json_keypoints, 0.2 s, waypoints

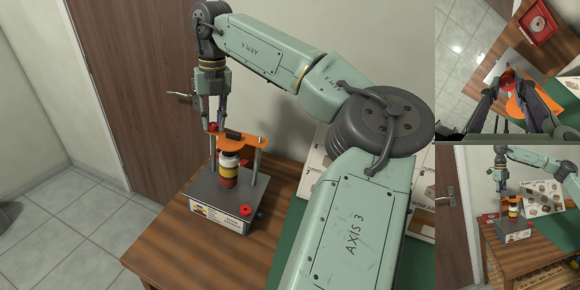R 701 230 259, 0 0 -100, 54 -84 0, 27. Base. Head 22 35. Camera 238 32 544, 76 30 -58, 37 -93 0
{"arm": {"points": [701.5, 230.1, 378.8, 688.7, 250.1, 258.8, 714.3, 210.2, 258.8]}, "base": [0.0, 0.0, 0.000], "head": [0.379, 0.618]}

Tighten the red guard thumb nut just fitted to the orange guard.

{"arm": {"points": [701.5, 230.1, 379.9, 700.1, 252.2, 259.9, 702.9, 208.0, 259.9]}, "base": [-0.1, 0.1, 0.000], "head": [0.377, 0.618]}
